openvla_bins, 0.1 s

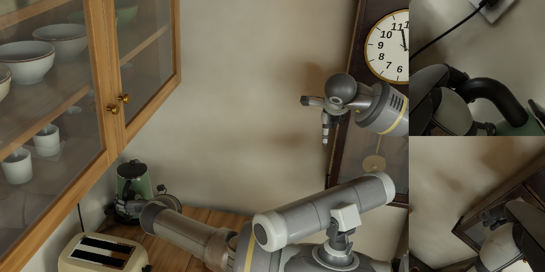R 330 -7 1207, -1 87 49, 27 -47 84, 81, tips 13 -10 103, 18 89 104, 3 90 105, -11 90 102, -24 88 86. L -302 220 1662, -59 -37 71, 81 -31 50, 40, tips 12 -12 104, 18 -65 105, 3 -65 106, -11 -64 102, -23 -74 92. Camera 1177, 1 -87 -49

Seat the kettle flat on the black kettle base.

128 128 128 128 128 128 255 128 128 128 128 128 128 128 128 128 128 128 128 128 128 128 138 128 129 126 132 131 126 128 127 128 128 128 128 128 128 128 128 128 128 128 131 129
